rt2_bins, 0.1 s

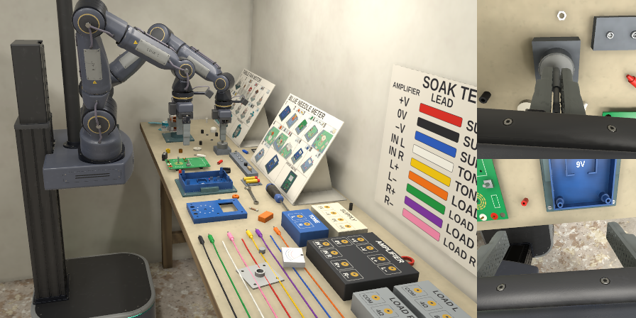R 321 -300 168, 0 0 -100, 0 -100 0, 110. L 537 -15 67, 0 0 -100, -10 -99 0, 9. Base. Camera 34 -1836 646, 28 90 -34, 96 -29 3

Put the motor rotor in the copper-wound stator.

0 128 128 128 128 128 128 0 127 128 142 128 128 128 255 128 128 128
